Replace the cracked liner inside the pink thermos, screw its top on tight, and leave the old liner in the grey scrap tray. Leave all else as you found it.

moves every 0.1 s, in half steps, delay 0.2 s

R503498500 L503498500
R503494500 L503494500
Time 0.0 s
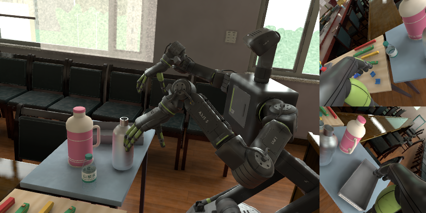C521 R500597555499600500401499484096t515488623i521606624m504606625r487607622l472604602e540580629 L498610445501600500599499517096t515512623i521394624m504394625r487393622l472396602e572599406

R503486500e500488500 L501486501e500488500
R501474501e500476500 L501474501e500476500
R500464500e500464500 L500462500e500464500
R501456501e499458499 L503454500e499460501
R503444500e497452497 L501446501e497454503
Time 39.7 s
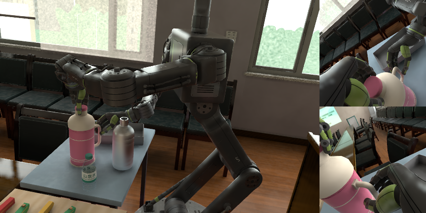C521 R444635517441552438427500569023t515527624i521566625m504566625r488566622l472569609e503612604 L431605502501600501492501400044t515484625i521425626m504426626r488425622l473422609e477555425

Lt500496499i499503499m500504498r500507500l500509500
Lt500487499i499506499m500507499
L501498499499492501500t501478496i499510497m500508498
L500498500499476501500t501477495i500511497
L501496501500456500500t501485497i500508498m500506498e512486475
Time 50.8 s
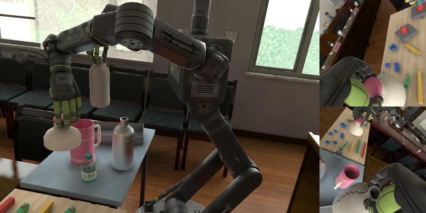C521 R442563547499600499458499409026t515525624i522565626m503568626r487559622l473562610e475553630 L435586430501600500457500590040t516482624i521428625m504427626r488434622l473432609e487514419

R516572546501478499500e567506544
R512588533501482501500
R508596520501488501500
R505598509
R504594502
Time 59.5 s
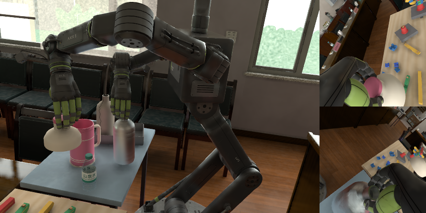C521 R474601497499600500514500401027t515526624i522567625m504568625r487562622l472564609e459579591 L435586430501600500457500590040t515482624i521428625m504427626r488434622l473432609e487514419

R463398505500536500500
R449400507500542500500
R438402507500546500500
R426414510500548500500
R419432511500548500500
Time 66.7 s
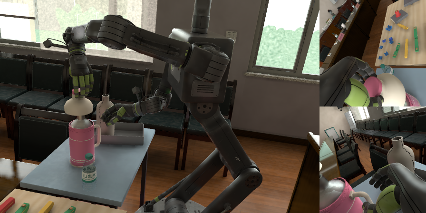C521 R451626521425553461453498588040t515519624i521574625m504574625r487575622l472577609e519621588 L428586498501600500457501590039t516481624i522428625m503427626r488434622l473432609e468525470

Lt500487498i499508498m501506498
L503496497501500501500
hold
L501498499
R503498500 L501498499
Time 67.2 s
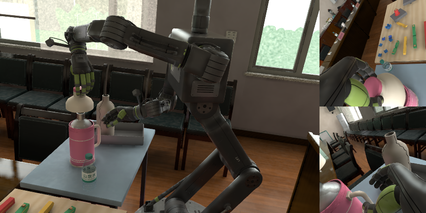C521 R451627521423552462456500590040t515519624i521574625m504574625r487575622l472577609e521621587 L428586501501600500457500590039t516482624i522428625m504427626r488434622l473432609e469525472

hold
hold
R503498497 L503498497
L503498494
hold
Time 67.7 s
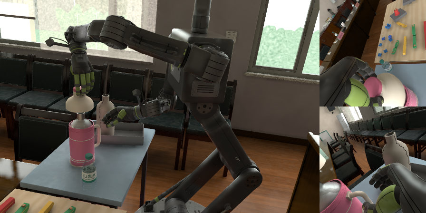C521 R452627521423552462455500590040t515519624i521574625m504574625r487575622l472577609e521621587 L428586501501600500457500590039t516482624i522428625m504427626r488434622l473432609e469525472

hold
hold
R500508497 L504506499
R494516497t500504500i500496500m500496500r500495500l500495500 L509518497499500499500
R485522493 L510538496e492536491
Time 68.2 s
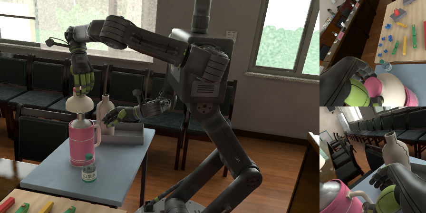C521 R451628521424552462455500590040t515519624i521574625m504574625r487575622l472577609e521621587 L428586500500600500457500590039t516482624i522428625m504427626r488434622l473432609e468525471

R475524488t500504500i500496500m500496500r500495500l500495500 L509554497e489552488
R471522484t500504500i500496500m500496500r500495500l500495500 L506556497e490556490
R472518485i500496500m500496500 L504550499e493550496
R480514488t500503500i500496500 L503540500e496540501
R489506494t500501500i500499500m500501500 L503528500e499524501
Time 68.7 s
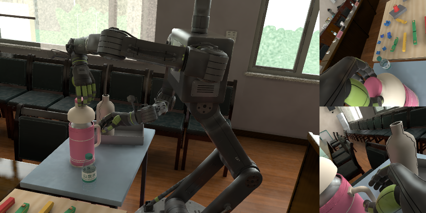C521 R445635518423552462455500590028t515525624i521568625m504568625r487567622l472569609e518621584 L430600500501600499457501590039t516482624i522428625m504427626r488434622l473432609e466537469

R497502497t501508498i500496499m500499499 L503520500e500518500
Rt500503500i500499500m500499500 L503514500499502501500e500520500
Rt501510498i500495499m500497500 L501508499500512500500e499514496
Rt501514496i500492498m500495499 L503502500500530500500e499504487
Rt500501500i500499500m500500501 L503500500501560501500t499485497e496502470
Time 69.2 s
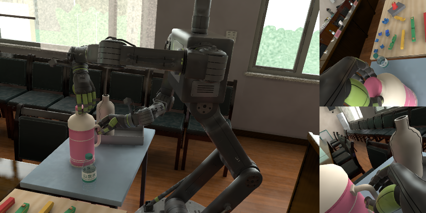C521 R443636517423552462455500590019t515531623i521564625m504566625r487566622l472569609e517622583 L430606500501600499460501592039t516482624i522428625m504427626r488434622l473432609e466543469

Rt499492502i500505501 L501500501501588501500t498486498e497506453
Rt499488503 L501500501500606500500t498484497e499510438
Rt499493502m500501500 L501498501500614500500t499482497i500509499m500506499
L501498501500618500500t499480496i499510498
L503498503500618500500t500479496i499511498m500507499
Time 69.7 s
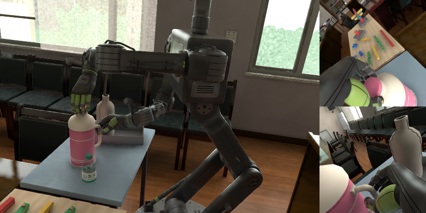C521 R443636517424552462455500590023t515528624i521566625m504566626r487566622l472569609e517622583 L429606501500600499539500592039t516482624i522429625m504427625r488434622l473432609e466543456

Rt500501500 L506498503500616500500m501508498e519474410
L506498503501616499500e528474402
L507500502501618499500
L507498502501614499500e539488408
L506498500500604500500
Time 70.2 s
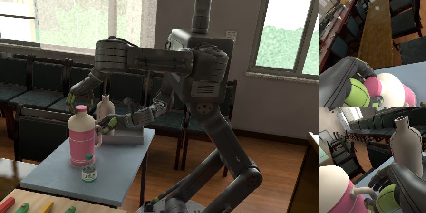C521 R443636517423552462455500590023t515528625i521566625m504566625r487566622l472569609e517622583 L430606502500600500600500507039t515481624i521429625m503427626r488434622l473432609e473537432

L504500499501590501500e528486451
L504500499501580499500
L504498499500570497500
L501498499501560499500
L500498500501558499500t500481496
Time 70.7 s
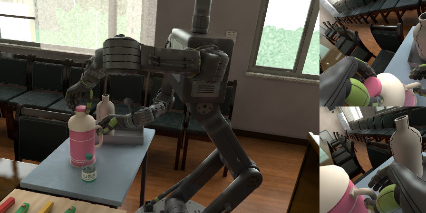C521 R443636517423552462455500590023t515528625i521566625m504566625r487566622l472569609e517621583 L431606502500600500572500431038t515481625i521428625m503427626r488434622l473432609e480533420

L500498500500560500500t499487497i500508498m501506498e499552493
Re500500500 L503498500501566501500t499485497m501507498e499588493
L504498499500570500500t499487497m501506498e494590508
L503498497499572501500i499507499
L503498497499586501500
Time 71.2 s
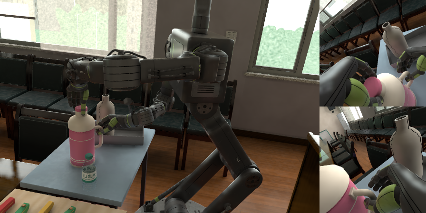C521 R443636517424552462455500590023t515527625i521566625m504566625r487566622l472569609e517621583 L431606501501600501522501402039t515482624i522429625m504427626r488434622l473432609e480548419

Rt500501499 L503498497500600500500
L501498499500610500500t500486497i499508498
L501498499499614501500t500483497i499509498m500507499e458496615
L500498497499618501500t500481496i499510497m500508498
L500498497499618501500t500480496i499511498
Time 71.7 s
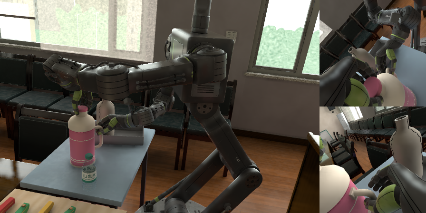C521 R443636517423552462456500590023t515528624i521566625m504566625r487566622l472569609e517621583 L431606501501600502435502424039t515482624i521429625m504427626r488434622l473432609e470554440

L500496497499614501500
L500496497497608503500e493472606
L499496496497588503500e500462575
L499496493497560503500i500510497
L500496494499534501500t500491499i500505499m501504499e501482524
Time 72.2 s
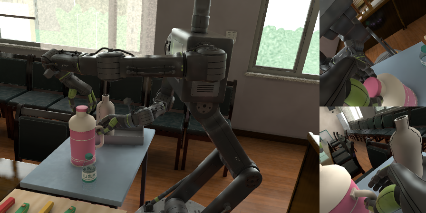C521 R443636517423552462456500590023t515528624i521566625m504566625r487566622l472569609e517621583 L431606501502600501401502512038t515481624i521429625m503427626r488434622l473432609e466548468

Rt500501500 L500496494499514501500t500501500i500499500m500499500
Rt500501501 L500496497t500502500i500497500m500498500r500497500l500497500
Lt500504500i500496500m500496500r500495500l500495500
Lt500509500i500488500m500489500r500482500l500482500
Rt500499500 Lt500510500
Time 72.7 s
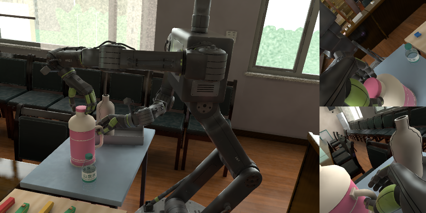C521 R443636517423552462456500590023t515528625i521566625m504566625r487566622l472569609e517621583 L430606500502600500404502528044t515485624i522426625m503425626r488431622l473429609e466546471

Lt500505500m501494499
Lt501500500
Lt500498500
hold
Lt500499500
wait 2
L504498499500484500500
L504498499500464500500e499516479
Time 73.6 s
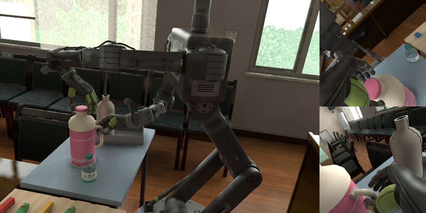C521 R443636517423552462455500590024t515527625i521566625m504566625r487566622l472569609e517621583 L430606500502600500404502528060t515491624i521416625m504416625r488415622l473414609e466546471

L506498497500432500500
L506498497500406500500
L506498497500390500500e505510390
L506498500501384501500
L507496502501382501500e527502366
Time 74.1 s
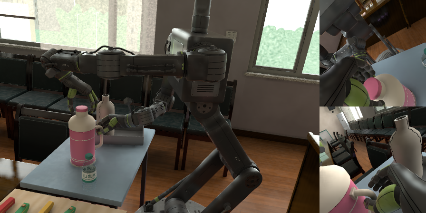C521 R443636517424552462455500590024t515527625i521566625m504566625r487566622l472569609e517621583 L431606500502600500404501471060t515491624i521416625m504416625r488415622l473414609e467550454

L506496503500382500500
L504496504500386500500e539486396
Re497492500 L503496506501392501500
L503496506504406502500e530462436
L504500504503422500500
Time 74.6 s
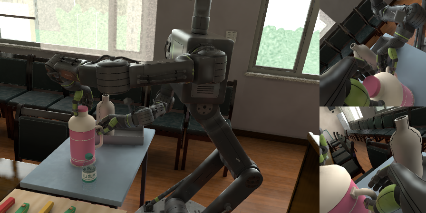C521 R443635517423552462455500590024t515527625i521566625m504566625r487566622l472569609e517621583 L432606501501600499480500402060t515490624i521416625m504416625r488415622l473414609e476547424

L501496504501430501500
L501498504500434500500
L501498504500440500500
L501498504500442500500e500470506
L501498504500442500500e497518500
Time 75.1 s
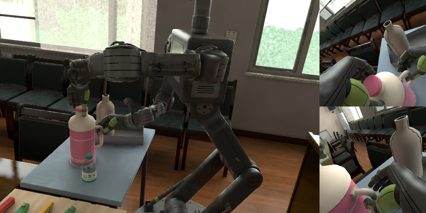C521 R443636517423552462455500590024t515527625i521566625m504566625r487566622l472569609e517622583 L431606501500600501548500412060t515490624i521416625m504416625r488415622l473414609e480533420

L501498504500436500500e496552496
L497498503500420500500e488574508
L494496503500402500500
L494496503501392501500
L494498503499386501500t500495500i500505500m500504500r500504500l500504500e460514583
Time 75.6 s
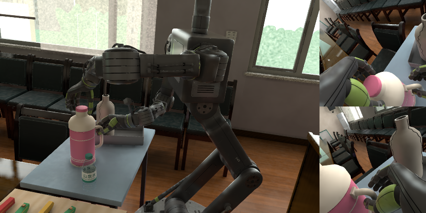C521 R443636517423552462455500590024t515527625i521566625m504566625r487566622l472569609e517621583 L431606502501600500591499459060t515490624i521416625m504416625r488415622l473414609e477544422

L496498501499386501500m500505500r500505500
L497498500497392500500t500495500i500505500l500504500e468514597
L499498499499416499500t500496500i500505500m500505500r500505500l500504500
L499498499499446499500t500496500i500505500m500505500r500505500l500504500
L501500499499472499500t500501500i500505500m500505500r500505500l500504500
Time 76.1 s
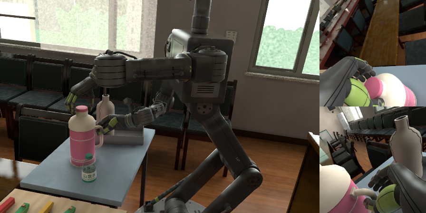C521 R443636517423552462455500590024t515527625i521566625m504566625r487566622l472569609e517622583 L429606502500600500583500555050t515486624i521421625m504421625r488420622l473418609e469548444

L501498499i500505500m500505500r500505500l500504500
Li500505500m500505500r500506500l500504500
Li500505500m500500501r500506500l500504500
Lt500499500i500501500m499500500r500506500l500505500
Lt501484498i499507498m500504499l500506500
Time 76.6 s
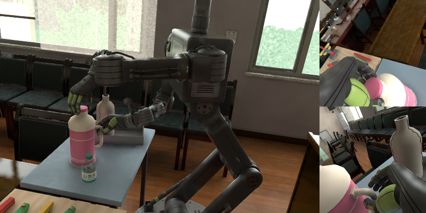C521 R443636517424552462455500590024t515527625i521566625m504566625r487566622l472569609e517622583 L429606502500600500572500569044t515487624i521428626m504427625r488428622l473425609e468549447

L504498502t503467492i499515495m500509497
Lt504456485i499523493m501512496
Lt504459486i499523493m501513496
Lt504458485i499526492m501515495r500503500l500503500
Lt504459485m501516495
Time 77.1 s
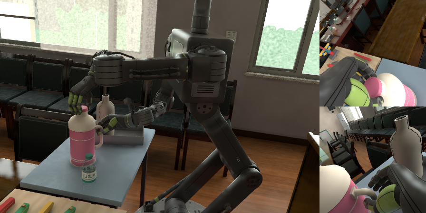C521 R443636517423552462455500590024t515527625i521566625m504566625r487566622l472569609e517622583 L429606502500600500572500569038t515481624i522429625m504427625r488433622l473431609e468550447

hold
L501496501500506500500
L501498501500522500500
L504498502500546500500
Rt500501500 L506500500501574501500e516484438
L506502500501596501500
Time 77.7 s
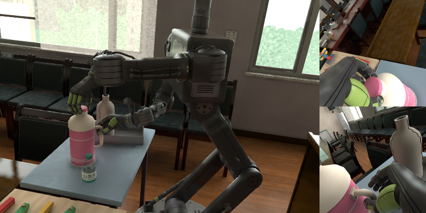C521 R443636517424552462455500590024t515527625i521566625m504566625r487566622l472569609e517622583 L429606502500600499583500556038t516481624i522430625m504427625r488435622l473434609e469549443

L507502499500608500500e533482410
Rt500501499 L507502499500610500500
L509502497501608499500
Re500502500 L509502497501600499500e529472450
L506502497500584500500e518464472
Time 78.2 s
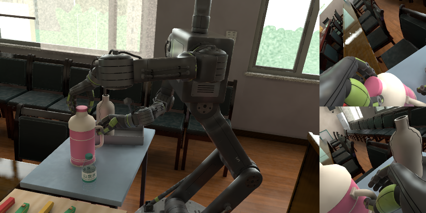C521 R443636517424552462455500590023t515528624i521566625m504566625r487566622l472569609e517621583 L431607503500600500593500464038t517481624i523429625m504427625r488435622l473434609e478544422

L504502496500570500500
L503500497501564499500
L502500496501562499500t501459485
Rt500501500 L502500496500564500500
L502500496500564500500
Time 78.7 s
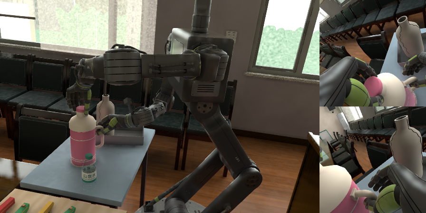C521 R443636517423552462455500590023t515528624i521566625m504566625r487566622l472569609e517621583 L431607502500600501550501413038t516481624i523429625m504427625r488435622l473434609e480541418

L503500497500568500500r500504499
L503500497499580499500e478538540
Rt499501500 L503500497499594499500
L500500497499604499500r500500499e463524585
L500500497499610499500
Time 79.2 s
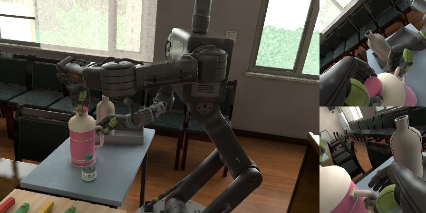C521 R443636517423552462456500590023t515527624i521566625m504566625r487566622l472569609e517621583 L432607501500600501481501402038t515481624i523430625m504427626r487437622l473434609e476551426

Rt499501500 L500500497499610499500e463498615
L501498499499604499500t503459485r501505499
L501498499499582499500
Rt499502500 L503498500499554499500t503464488i498522493m500514495r501504499
L503496497499528499500t501484497i499509498m500506498r500501499
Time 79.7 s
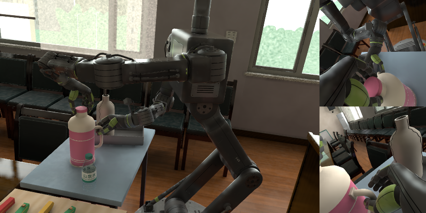C521 R443636517424552462456500590024t515527624i521566625m504566625r487566622l472569609e517622583 L431607501501600501410501457038t515481624i523430625m504427626r488437621l473434609e467551453

Rt500502500 Lt500501500i500499500m500499500r500498500l500499500
Lt499503500i500497500m501497500r500496500l500497500
Lt500504500i500496500m500495500r500494500l500495500
Rt501500500 Lt500511500i500487500m500487500r500483500l500483500
L503498500t500509500i499489500m500489500
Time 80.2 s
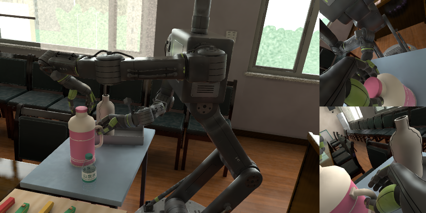C521 R443636517423552462455500590022t514529625i521566625m504566625r487566622l472569609e517622583 L431607500502600500405502468045t515485624i523426626m504424626r487433621l472431609e467551457

Lt500505500m500495500r500486500
Rt500499500 Lt500499500r500494500l500494499
Li499500500
Ll500498500
hold
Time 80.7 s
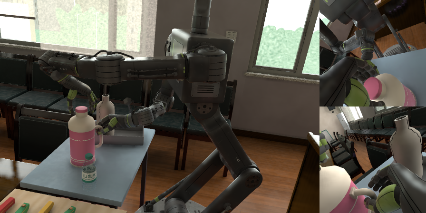C521 R443636517423552462455500590023t515528625i521566625m504566625r487566622l472569609e517622583 L431607500502600500405502468060t515491624i521416626m504416626r487416621l472413609e467551457

hold
L503498500500488500500
L503498500500470500500e502496470
L504498499500444503500
L506498500500420503500
L506498500500404500500e525506396
L504496502501396499500
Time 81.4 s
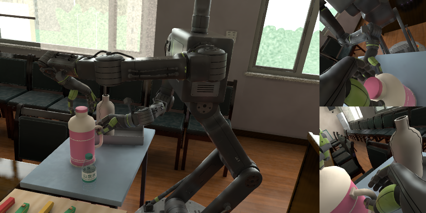C521 R443636517423552462455500590023t515528625i521566625m504566625r487566622l472569609e517621583 L431607501501600500419501441060t515491624i521416626m504416626r487416621l472414609e469552444

L504496504501394501500e539488399
L503496506501396501500
L503496506503408500500e530460438
Re499498499 L500496506501420501500
L501498504500428500500t500495500i500504500m500506500r500505500l500504500
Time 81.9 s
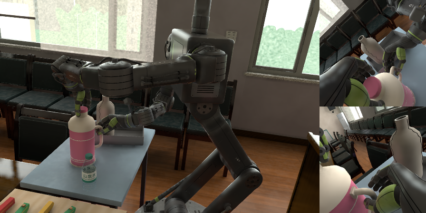C521 R443636517424552462455500589023t515528625i521566625m504566625r487566622l472569609e517622583 L432607501501600500501500400060t515491624i521416626m504416626r487416621l472414609e478546421

L500496506501434501500
L503502503500440500500t500495500i500505500r500505500l500504500e503456503
L501496504501444499500t500496500i500505500m500506499r500505500l500504500e501480501
L501496504501452499500t500496500i500505500m500506500r500505500l500504500
L500496503500462500500t500496500i500506500m500506500r500505500l500504500
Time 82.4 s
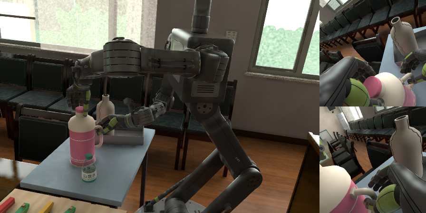C521 R443636517423552462455500590023t515528625i521566625m504566625r487566622l472569609e517621583 L431607502500600500559500419050t515486624i521420626m504421626r487421622l472418609e480534420

L499496501499478501500t500496500i500506500m500500499r500505500l500504500
Lt500501500i500506500m500499499r500505500l500504500
Li500506500r500505500l500504500
Lt501485497i500508498m500506499r500504500l500506500
L503500500t503468492i500515496m500511498
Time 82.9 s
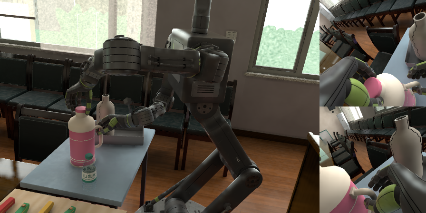C521 R443636517423552462455500590023t515528625i521566625m504566625r487566622l472569609e517621583 L431607502500600500576500435044t515484625i521428626m504424625r487429622l472425609e479534421

L504500499500512500500t505455484i499522493m500514497
L504500499500528500500t503463488i499518494m500510497
L504500499500542500500t503463487i499521493m501513496r500503500l500503500
L504500499500550500500i499522493m501514496r501506499
L504502499500554500500t502463486i499523493e499518499
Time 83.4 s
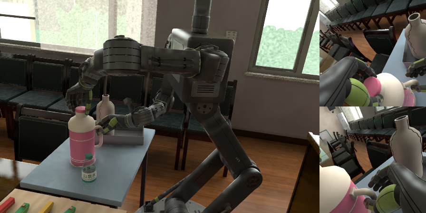C521 R443636517423552462455500590023t515528625i521566625m504566625r487566622l472569609e517621583 L431607502500600500566500425037t516479624i521429625m503425625r487432622l472430610e480534420

L503504497500562500500
L503506497499570499500t502460484i499525492m501515496r500506498
L504508496499574499500
L504510496500580500500t501460484e481546535
Re500500500 L504512496500588500500r501505499e473536556
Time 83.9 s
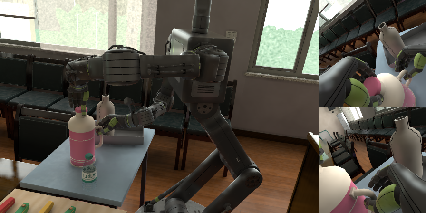C521 R443636517423552462455500590023t515528625i521566625m504566625r487566622l472569609e517621583 L432607501500600501516501401037t517479624i521429625m503426625r487434621l472433610e478545421

L504512496499584499500e470530567
L503512494499572499500e474518563
L503512494497564500500
L504512496497558500500
L503512494496558498500t498460485
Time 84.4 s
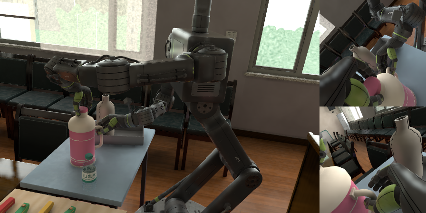C521 R443636517424552462455500590023t515527625i521566625m504566625r487566622l472569609e517622583 L431607501501600503447503415036t518478624i521429625m503426625r487435621l472433610e471550436

L502512493496558498500
Rt500503499 L502512493496554501500t496461485i499526492r501502499e486498563
L500512492496552501500
Rt501504499 L500512492497544500500t494461484m502515495
Rt501506499 L502510493497530500500t492462484r501505499
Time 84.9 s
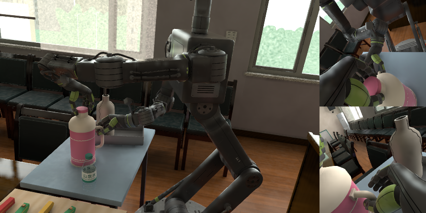C521 R443636517423552462455500590026t514525625i521566625m504566625r487566622l472569609e517621583 L431607500501600502413502451036t521478624i520428625m503426625r487436621l472433610e467550452

L502510496497518500500
Rt500506499 Lt490464486m502516495r502507498
Rt501507499
Lt489464486r502505498
Rt501508499 L503508494497504500500
